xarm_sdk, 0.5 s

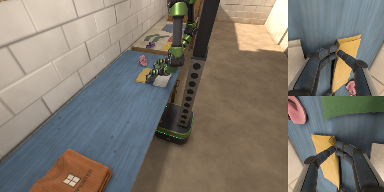R 323 -115 829, 56 1 -83, -83 0 -56, 0, tips 0 -9 145, 12 6 146, -12 6 146. L 323 111 829, 56 0 -83, 83 0 56, 0, tips 0 10 146, 12 -5 146, -12 -5 147. Base. Camera -131 1281 1725, 29 -69 -67, -93 -38 -2
right.set_servo_cartesian([322.7, -114.6, 829.0, -145.7, 0.2, -89.6])
right.set_gripper_position(0)
right.move_thumb(0.0, -8.7, 144.8)
right.move_index(11.5, 5.6, 145.9)
right.move_middle(-11.5, 5.7, 145.6)
left.set_servo_cartesian([322.5, 111.1, 828.9, 145.8, 0.0, 89.8])
left.set_gripper_position(0)
left.move_thumb(0.0, 10.1, 145.8)
left.move_index(11.5, -5.3, 146.3)
left.move_middle(-11.5, -5.4, 146.6)
base.move(0.0, 0.0, 0.0)

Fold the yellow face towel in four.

right.set_servo_cartesian([320.5, -114.5, 830.5, -145.7, 0.2, -89.6])
right.set_gripper_position(251)
right.move_thumb(0.0, -28.0, 145.4)
right.move_index(11.5, 25.8, 146.9)
right.move_middle(-11.5, 26.1, 146.5)
left.set_servo_cartesian([319.4, 111.1, 831.1, 145.8, 0.0, 89.8])
left.set_gripper_position(256)
left.move_thumb(0.0, 27.1, 145.9)
left.move_index(11.5, -27.2, 146.4)
left.move_middle(-11.5, -27.5, 146.8)
